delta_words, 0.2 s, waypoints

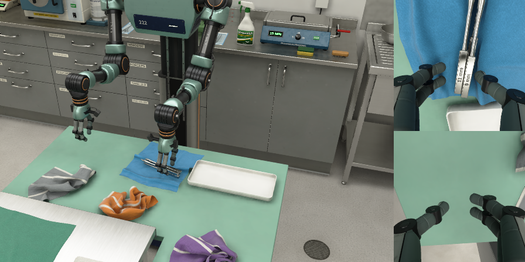R -445 951 1420, 0 100 -1, -31 -1 -95, 31, tips 0 -24 145, 12 24 147, -12 24 146. L -100 997 1268, 0 100 -1, 44 1 90, 43, tips 0 32 146, 12 -28 147, -12 -28 147. Base. Camera 1884, 1 55 84, 100 -1 0

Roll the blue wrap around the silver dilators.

R right 0 open 1t500500500i500501500m500500500 L away 2 tipaway 0 close 5t500495499i500504500m500503499 B500500500
